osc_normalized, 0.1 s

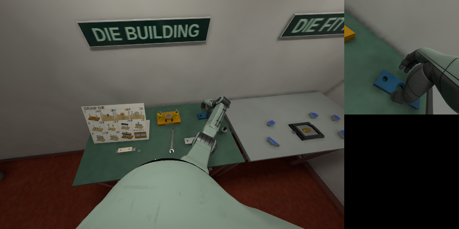R 710 -361 71, 0 1 -100, 100 8 0, 73, tips 19 10 149, 31 102 150, 8 102 150, -14 48 80. Base. Head -6 52. Camera 105 -8 846, 61 -6 -79, -10 -99 0

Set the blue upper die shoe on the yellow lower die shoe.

[0.001, -0.062, -0.053, 0.000, 0.000, 0.000, -0.27, 0.000, 0.000, 0.000, 0.000, 0.000, 0.000, 0.000, 0.000, 0.000, 0.000, 0.000, 0.000, 0.000, 0.000, 0.000, 0.000, 0.000]
